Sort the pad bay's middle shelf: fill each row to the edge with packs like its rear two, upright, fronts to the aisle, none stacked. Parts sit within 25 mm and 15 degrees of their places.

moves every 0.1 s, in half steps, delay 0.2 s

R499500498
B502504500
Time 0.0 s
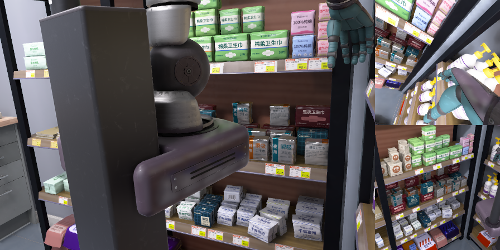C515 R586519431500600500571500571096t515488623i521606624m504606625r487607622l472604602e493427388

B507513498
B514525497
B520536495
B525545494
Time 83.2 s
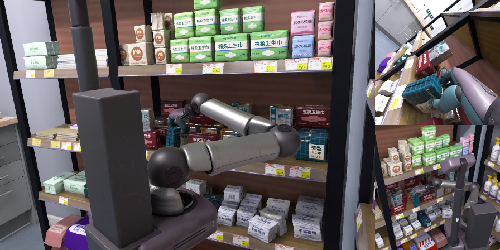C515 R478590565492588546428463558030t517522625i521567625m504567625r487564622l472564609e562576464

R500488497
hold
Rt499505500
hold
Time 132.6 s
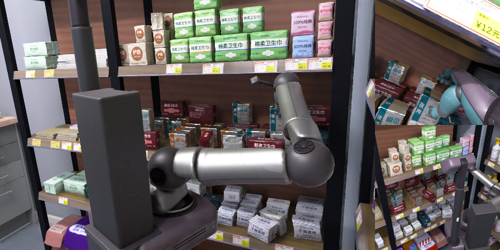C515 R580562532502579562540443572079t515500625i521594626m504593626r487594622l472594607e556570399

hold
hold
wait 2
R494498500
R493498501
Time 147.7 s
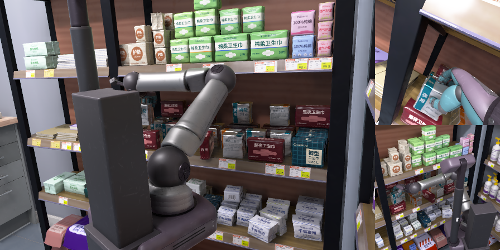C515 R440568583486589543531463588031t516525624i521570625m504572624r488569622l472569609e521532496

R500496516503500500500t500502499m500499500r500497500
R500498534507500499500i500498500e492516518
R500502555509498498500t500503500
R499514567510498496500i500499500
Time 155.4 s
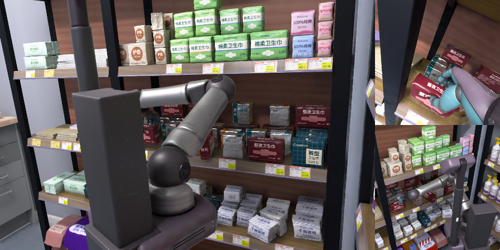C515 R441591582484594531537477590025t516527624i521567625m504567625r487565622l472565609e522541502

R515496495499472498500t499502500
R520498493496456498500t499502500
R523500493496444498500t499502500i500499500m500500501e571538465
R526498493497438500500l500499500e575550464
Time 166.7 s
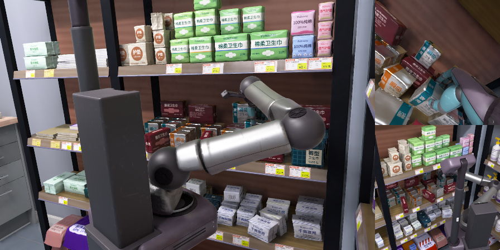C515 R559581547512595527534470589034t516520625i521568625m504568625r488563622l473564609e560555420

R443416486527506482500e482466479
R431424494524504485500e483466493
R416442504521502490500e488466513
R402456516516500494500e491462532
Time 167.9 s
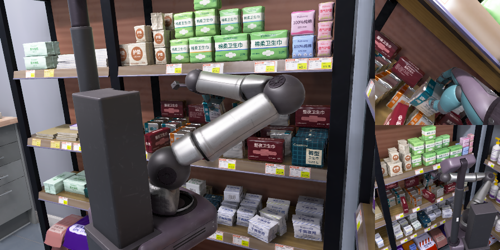C515 R513561557521584549530446579034t516520625i521568625m504568625r488563622l473564609e553536440

R382500547499492508500e454466603
R380498548499492508500e447470604
R380496548498494507500e443474602
R380496548498494507500e437480602
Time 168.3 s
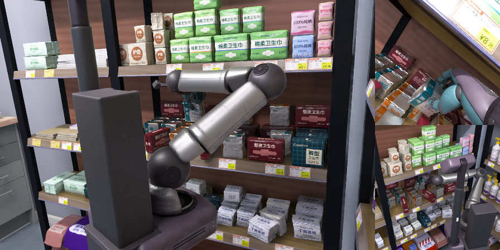C515 R493562566515585550529448580034t516520625i521568625m504568625r488563622l473564609e546529458

R382496547498494507500e435484599
R383498548499494508500e431490594
R383500548499494508500e427496592
R382504550498494507500e421502592
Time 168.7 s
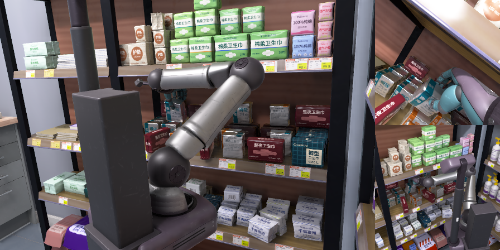C515 R470562576509587549528451582034t516520625i521568625m504568625r488563622l473564609e535526475

R384512550495496507500e418508592
R390524550493498504500e415516592
R402538545491500502500e417524585
R416552541489502499500e422528575
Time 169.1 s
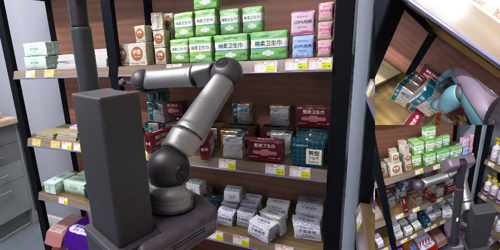C515 R453564585505588547528454584034t516520625i521568625m504568625r488563622l473564609e522527491

R435568535489504496500e430534569
R450582530486506493500e435538562
R466586524488506492500e445540553
R476580518488506492500e456538544
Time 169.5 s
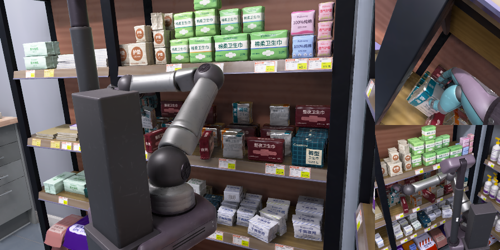C515 R441575592507591540529459587034t516520625i521568625m504568625r488563622l473564609e509532503

R488566513491504492500e468532533
R494554511492504494500e475528527
R499544508
R502534509
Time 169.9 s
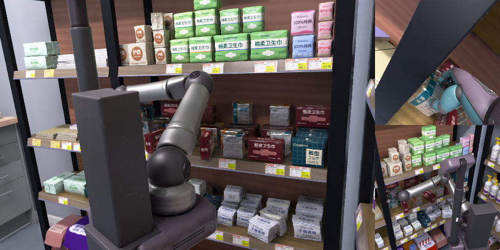C515 R438587595512593534530464588034t516520625i521568625m504568625r488563622l473564609e503538509

R504528507
R504520507
R504514505500500500500t499503499i500501500m500501500r500502500l500503500
Rt499497499i500508500m500508500r500510500l500511501
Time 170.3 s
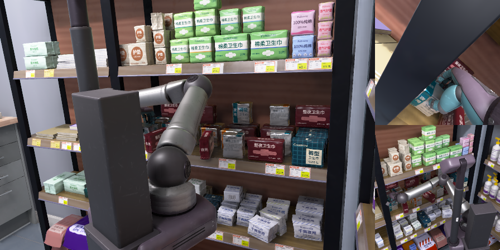C515 R439593597513594533531465588034t516520625i521568625m504568625r488563622l473564609e503541511

Rt499492499i500514500m500514500r500513500l499518500
R500498497t500491500i500513500m500514500r500517499l500515500
Rl501511499
Rm500504500r500508499l501506499
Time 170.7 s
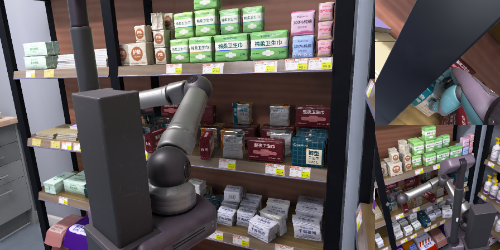C515 R439594597513594533531465588052t515513624i521580626m504580625r487576622l472580610e503541511

Rm500501500
hold
hold
hold
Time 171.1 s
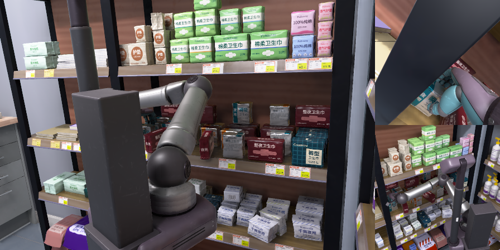C515 R439594597513594533531465588059t515510625i521583626m504584625r487584621l473586609e503541511

hold
hold
hold
R502498496
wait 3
R500486497
R502476496t500499500i500501500m500501500r500501500l500501500
R505468493499500498500
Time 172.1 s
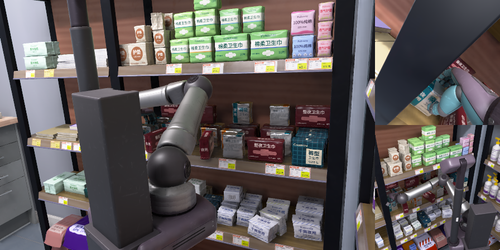C515 R439594597513594533531465588059t515510625i521583626m504584625r487584621l473586609e503541511

R512466490497502497500
R527466482496504495500e514484485
R545468472493506492500e524480479
R567466461488506489500e536474469
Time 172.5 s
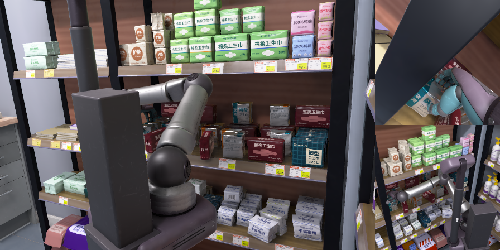C515 R441589596515594531531465589061t515509625i521584626m504585625r487585621l473587609e504538509

R587466451485508486500e543466458
R600468445483510483500e549462450
R611470441483510480500e552462444
R616476442483510480500e552464441
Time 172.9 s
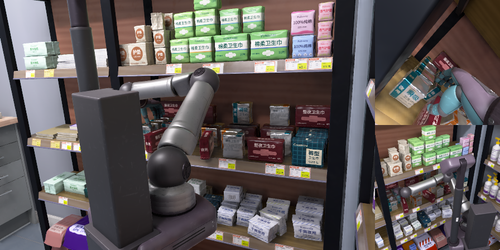C515 R454583588523595524533470590061t515509625i521584626m504585625r487585621l473587609e511533502

R620482444483510480500e553470439
R623490447483510480500e551474440
R623494449485510479500e548478440
R625500452486510481500e546480440
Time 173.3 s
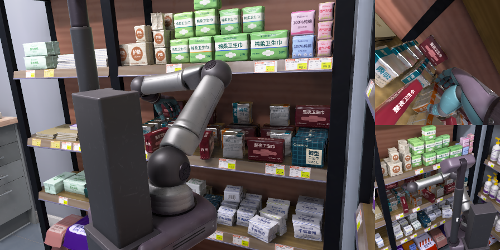C515 R475580578534593513535475590061t515509625i521584626m504585625r487585621l473587609e520527492

R625502452486508481500e544484438
R625504452484508482500e543486436
R625502452484508482500e539488438
R625504452484508482500e536488437
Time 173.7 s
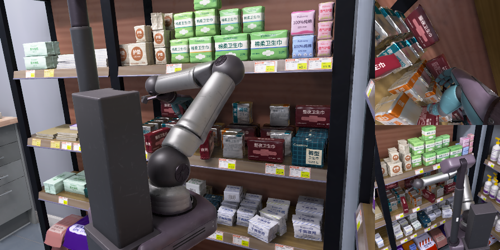C515 R496580570545589503536479591061t515509625i521584626m504585625r487585621l473587609e528524481

R625504452486508481500e531490438
R625506452486508481500e530492440
R625504452484506482500e527494440
R625504452484506482500e527496440
